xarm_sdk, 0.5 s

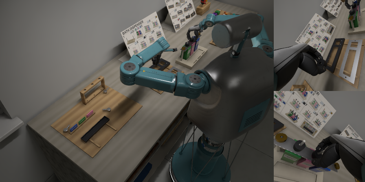R 639 -270 161, 0 0 -100, 98 18 -1, 34, tips 15 22 124, 24 71 126, 6 71 126. L 480 170 227, 0 0 -100, -98 20 0, 25, tips 15 -28 124, 24 -68 125, 6 -68 124. Base. Camera -466 845 1139, 61 -35 -72, -49 -87 1
right.set_servo_cartesian([639.0, -270.3, 161.4, -179.7, 0.1, 100.4])
right.set_gripper_position(304)
right.move_thumb(15.4, 22.0, 124.2)
right.move_index(24.1, 71.4, 125.5)
right.move_middle(6.3, 71.3, 125.6)
left.set_servo_cartesian([479.6, 169.7, 226.9, -180.0, -0.1, -101.6])
left.set_gripper_position(219)
left.move_thumb(15.0, -28.0, 124.0)
left.move_index(23.5, -67.6, 125.0)
left.move_middle(6.0, -67.7, 124.1)
base.move(0.0, 0.0, 0.0)

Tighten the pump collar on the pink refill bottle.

right.set_servo_cartesian([640.4, -270.2, 162.2, -179.9, 0.0, 106.6])
right.set_gripper_position(265)
right.move_thumb(15.3, 25.9, 124.2)
right.move_index(24.0, 67.5, 125.5)
right.move_middle(6.3, 67.2, 125.6)
left.set_servo_cartesian([479.9, 169.9, 226.5, -180.0, -0.1, -101.6])
left.set_gripper_position(85)
left.move_thumb(17.0, -47.0, 118.1)
left.move_index(21.6, -57.1, 122.3)
left.move_middle(6.6, -58.0, 120.7)
